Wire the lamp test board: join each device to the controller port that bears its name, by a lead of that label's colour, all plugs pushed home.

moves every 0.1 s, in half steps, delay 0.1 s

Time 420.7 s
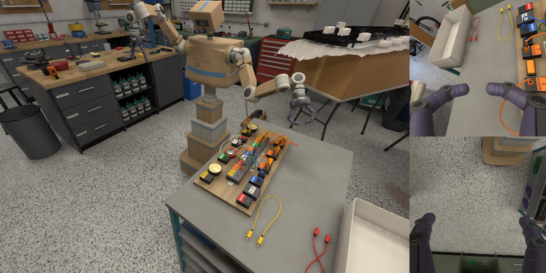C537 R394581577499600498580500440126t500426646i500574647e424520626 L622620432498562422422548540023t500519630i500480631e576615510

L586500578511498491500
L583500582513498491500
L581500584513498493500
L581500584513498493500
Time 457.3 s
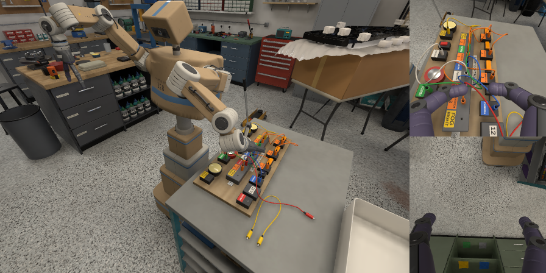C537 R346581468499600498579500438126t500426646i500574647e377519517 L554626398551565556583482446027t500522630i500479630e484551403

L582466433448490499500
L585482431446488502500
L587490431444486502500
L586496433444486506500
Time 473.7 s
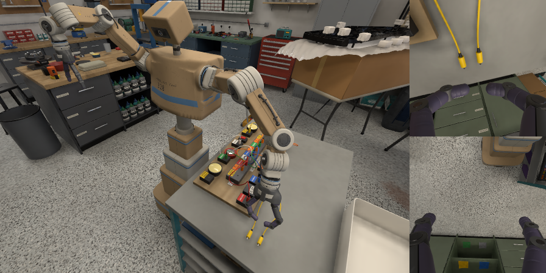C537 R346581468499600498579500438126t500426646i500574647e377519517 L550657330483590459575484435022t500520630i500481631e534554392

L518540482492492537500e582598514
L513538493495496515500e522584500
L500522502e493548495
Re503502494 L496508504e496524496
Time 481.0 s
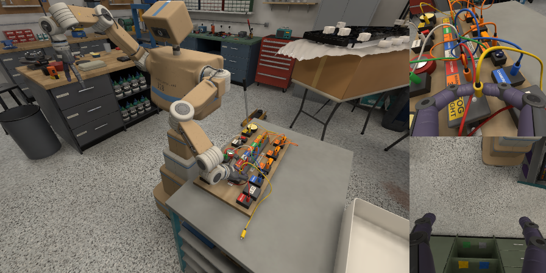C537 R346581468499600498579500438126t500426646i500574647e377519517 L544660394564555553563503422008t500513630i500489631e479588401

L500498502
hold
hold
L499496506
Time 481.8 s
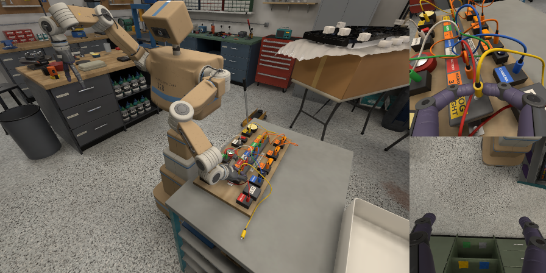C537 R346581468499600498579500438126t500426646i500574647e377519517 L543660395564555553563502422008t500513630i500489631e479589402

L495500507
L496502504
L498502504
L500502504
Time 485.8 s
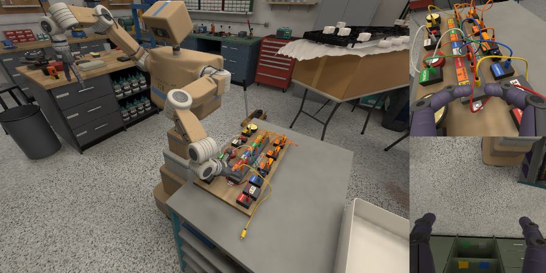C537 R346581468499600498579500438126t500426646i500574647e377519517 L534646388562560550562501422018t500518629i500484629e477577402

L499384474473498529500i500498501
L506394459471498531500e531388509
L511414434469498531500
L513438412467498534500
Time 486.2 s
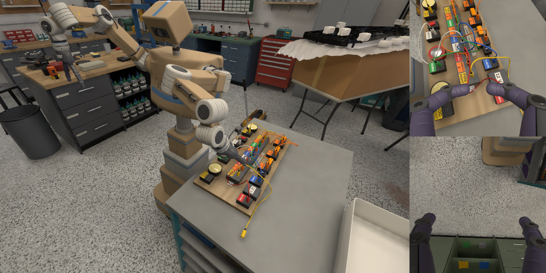C537 R346581468499600498579500438126t500426646i500574647e377519517 L533624379546581536563498423022t500520630i500481631e478556406

L514464400465496536500
L513482392464496538500
L513498392464498538500
L513514394462498540500
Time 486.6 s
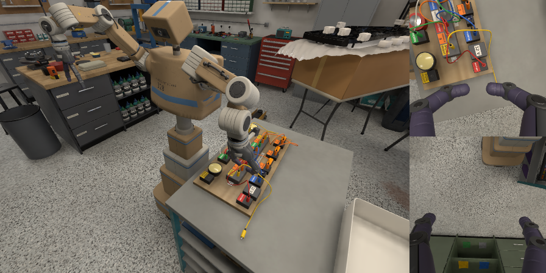C537 R346581468499600498579500438126t500426646i500574647e377519517 L536618358523596516566497425022t500520630i500481631e498541401

L512536402462496540500
L510562419464496540500
L506586439466496538500
L506602461468498537500
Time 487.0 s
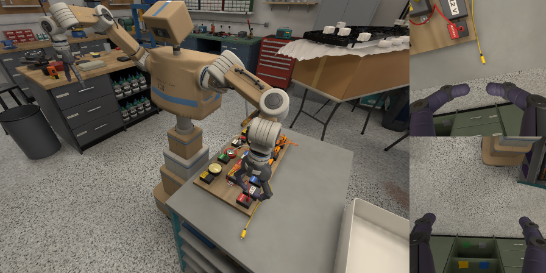C537 R346581468499600498579500438126t500426646i500574647e377520517 L537630336491599489569498428022t500520630i500481631e521546394

L504612483469498535500
L504616496471496533500
L504616500475496529500
L504604502480498520500
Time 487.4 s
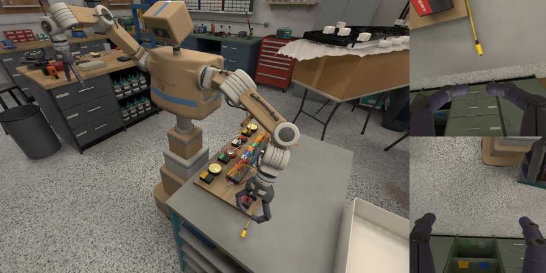C537 R346581468499600498579500438126t500426646i500574647e377520517 L537651333471592472570500429022t500520630i500481631e528556391

L504580502489498509500
L500552504
L500524504
hold
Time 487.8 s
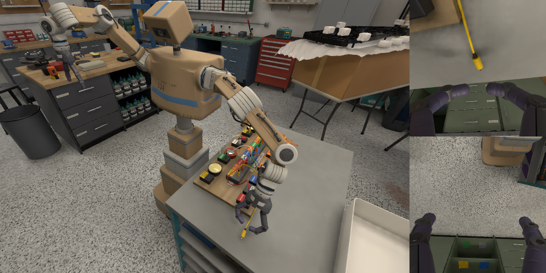C537 R346581468499600498579500438126t500426646i500574647e376520517 L538665332466588466571500429022t500520630i500481631e534569389

L501498506
hold
hold
L498520502
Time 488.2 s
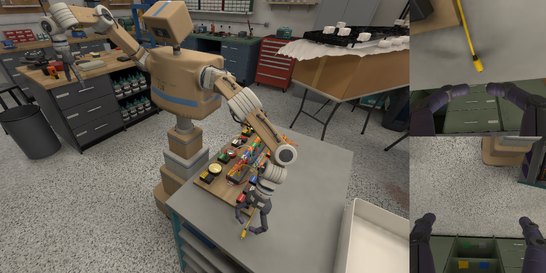C537 R346581468499600498579500438126t500426646i500574647e377520517 L538666332466588466571500430022t500520630i500481631e535570389

L496540502e500546498
L498548502e500560496
L496544502e498558498
L498538504e498554500
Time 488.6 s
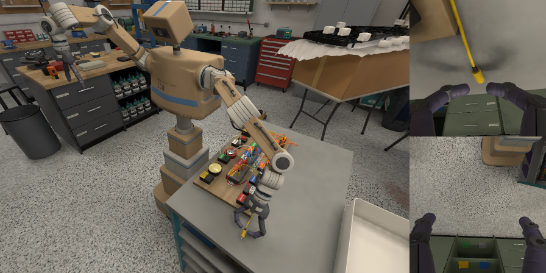C537 R346581468499600498579500438126t500426646i500574647e376519517 L537674332466588466571500429022t500520630i500481631e535577389

L498528504e496542502
L498514504
hold
hold
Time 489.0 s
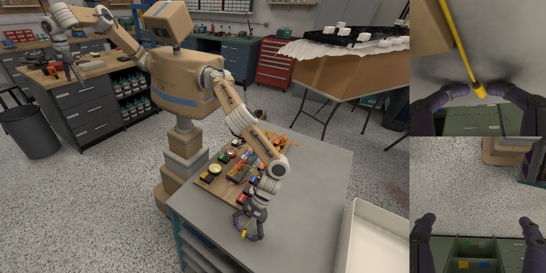C537 R346581468499600498579500438126t500426646i500574647e376519517 L537680332466587466571500429022t500519629i500481630e534585389

hold
Lt500495501i500504501
hold
Li500504501
Lt500497501i500504501
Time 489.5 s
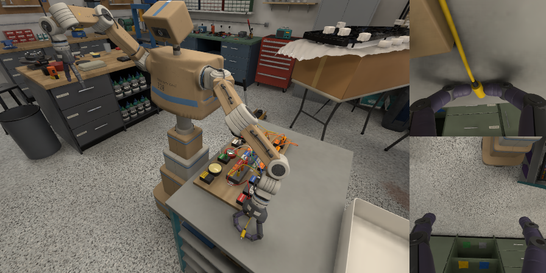C537 R346581468499600498579500438126t500426646i500574647e377520517 L537680332466587466571500429014t500515629i500485630e534585389

Li500505500
Lt500499498i500506497
Lt500491493i500517489
Lt500484488i500525480
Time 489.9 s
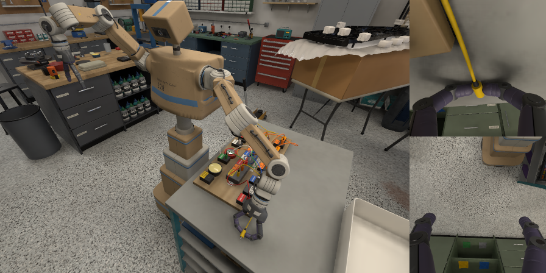C537 R346581468499600498579500438126t500426646i500574647e377520517 L537680332466587466571500429011t500514629i500487630e534585389

L500486504t500483488i500525481
L499466506t500481488i500526482e489484493
L496448504t500482489i500525484e483474492
L496440504t500486491i500521488e483464494
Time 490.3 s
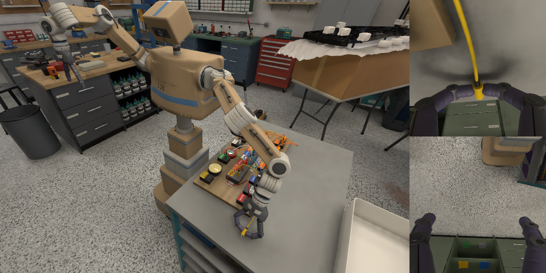C537 R346581468498600498579500438126t500426646i500574647e377520517 L537676332466588466571500429008t500513629i500489629e533584389

L498452504t500489493i500516491e491472495
L500474504t500492495i500513494
hold
L500494502
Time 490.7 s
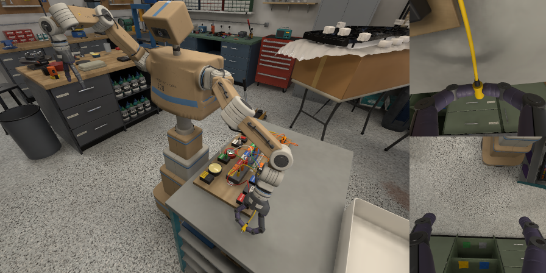C537 R346581468499600498579500438126t500426646i500574647e377520517 L537669332466588466571500429008t500513630i500489630e530578388

Lt500491494
L499482506
L499456510502502496500
L496428517508504483500
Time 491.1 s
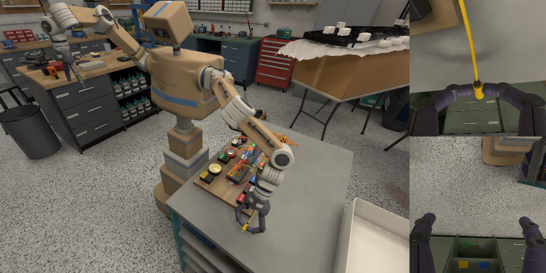C537 R346581468498600498579500438126t500426646i500574647e377520517 L537667332466588466571500429008t500513630i500489630e530577388

L494408521514508464500t500490493i500514492
L492400523521510452500t500488492i500517490
L492402525527510445500t500486490i500520487e402438522
L495412533530510443500t500484489i500522485e416454525
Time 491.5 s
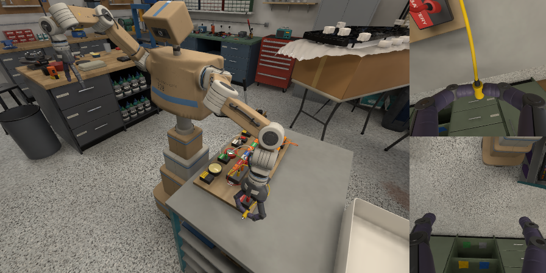C537 R346581468499600498579500438126t500426646i500574647e377520517 L537649336489597478566490425008t500513630i500489629e514564389

L498422542532512442500t500483487i500525482
L497434553534512444500t500481485i500527479
L496446561537512446500
L497460569539510446500t500480485i500528479e432514525
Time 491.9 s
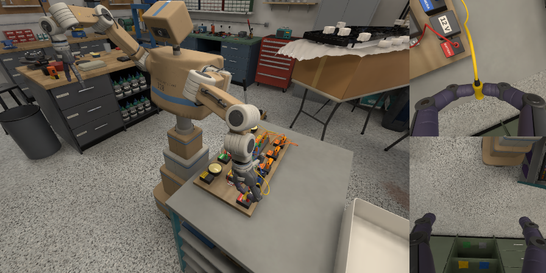C537 R346581468498600498579500438126t500426646i500574647e377519517 L537634345525597499554484417008t500513629i500489629e497557394

L496474579541510446500e432526527
L496486583541510450500
L499496589543508451500
L499500593545506451500
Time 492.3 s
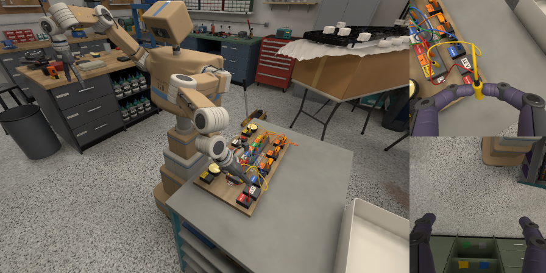C537 R346581468499600498579500438126t500426646i500574647e377520517 L537629361559579520543491410008t500513629i500489630e482562400

L500504599545504453500e451564533
L501504592542502458500e459556532
L502502578533500468500
L503500552520500480500
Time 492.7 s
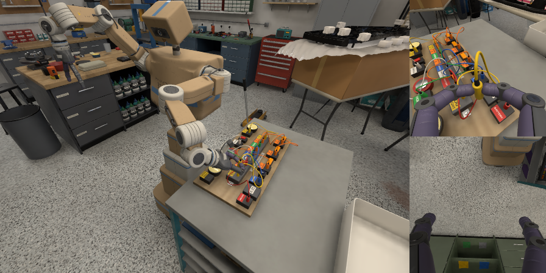C537 R346581468499600498579500438126t500426646i500574647e377519517 L537629379579549537540504408008t500513629i500489630e471574407

L503498528t500483487i500525483
L503498510t500486490i500520488
Lt500489493i500515492
Lt500490493i500514493
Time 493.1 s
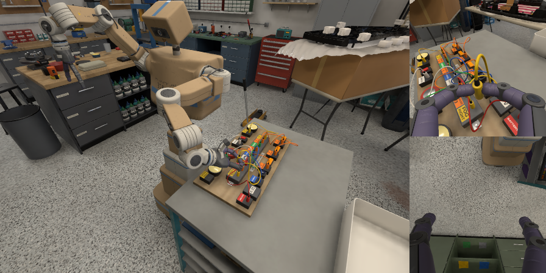C537 R346581468499600498579500438126t500426646i500574647e377519517 L537629384582542539540508409008t500513630i500489630e468579410

hold
hold
L504498504
hold
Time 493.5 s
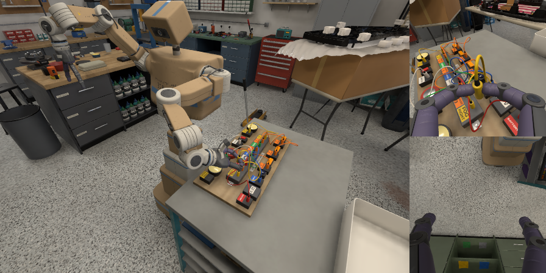C537 R346581468499600498579500438126t500426646i500574647e377519517 L537629384582542540540508409008t500513630i500489630e468579410

hold
hold
hold
hold
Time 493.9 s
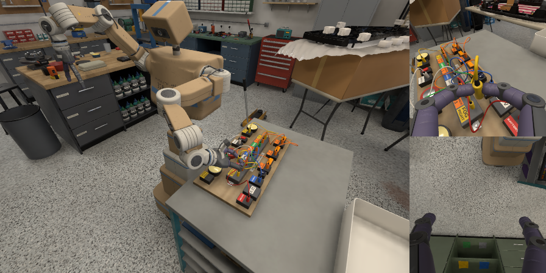C537 R346581468499600498579500438126t500426646i500574647e377519517 L538629384582542540540508409008t500513630i500489630e468579410

hold
B502494500
B506482500
L496496504 B510467500
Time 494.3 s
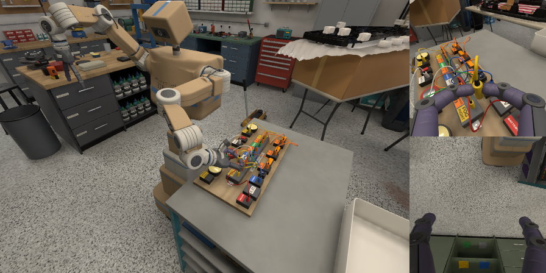C537 R346580468498600498579500438126t500426646i500574647e376519517 L537630384582542540540508409008t500513630i500489630e467579411

B514455500
B516449499
B516451499
B513460500
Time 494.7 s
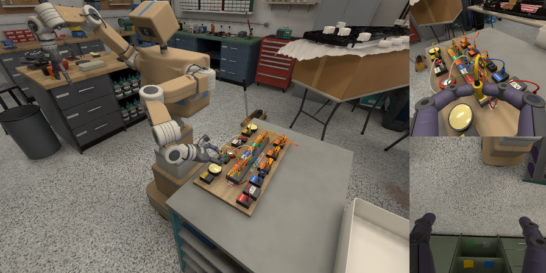C537 R325581476499600498579500438126t500426646i500574647e359520523 L517629392582542539540507409008t500513630i500489630e450579417

B508474500
hold
hold
hold
